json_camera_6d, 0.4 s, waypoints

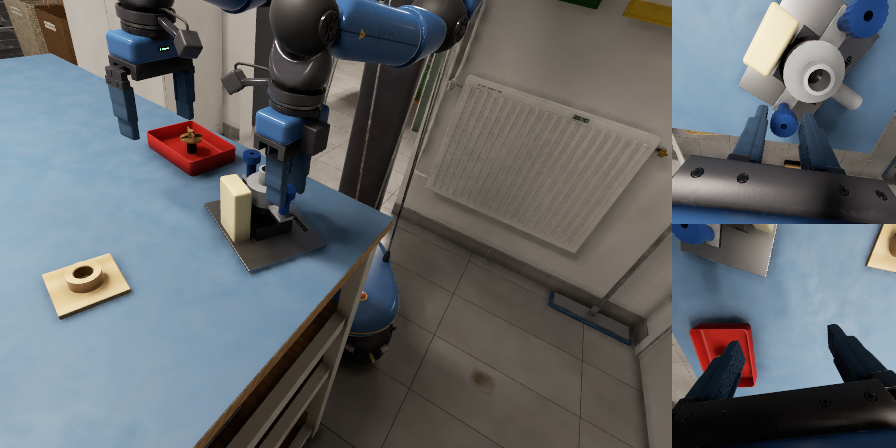R -269 -160 573, -18 77 61, -46 48 -75, 94. L -72 -50 545, -17 77 61, 52 -45 72, 37. Base. Camera 418, 17 -78 -61
{"right": {"position": [-0.269, -0.160, 0.573], "rotation": [0.872, 0.410, -0.269, -0.457, 0.483, -0.746], "gripper": 0.094}, "left": {"position": [-0.072, -0.050, 0.545], "rotation": [-0.835, -0.442, 0.326, 0.522, -0.453, 0.723], "gripper": 0.037}, "base": [0.000, 0.000, 0.000]}

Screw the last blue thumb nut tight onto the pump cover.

{"right": {"position": [-0.268, -0.160, 0.573], "rotation": [0.872, 0.409, -0.269, -0.457, 0.483, -0.746], "gripper": 0.094}, "left": {"position": [-0.072, -0.050, 0.545], "rotation": [-0.905, 0.118, -0.408, -0.387, -0.624, 0.679], "gripper": 0.019}, "base": [0.000, 0.000, 0.000]}
